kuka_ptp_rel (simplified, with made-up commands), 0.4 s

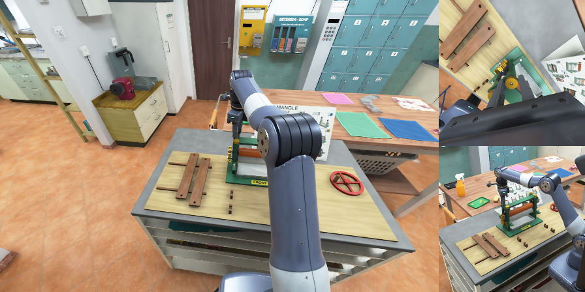R joints -17 46 40 0 94 129, 614 167 227, 0 -1 -100, 92 -38 0, 30. Torso joints 488. Base. Camera 25 165 662, 75 10 -66, 14 -99 0

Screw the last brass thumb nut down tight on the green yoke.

PTP_REL {A1 -0.05, A2 -0.25, A3 0.36, A4 -0.09, A5 -0.37, A6 -44.80}
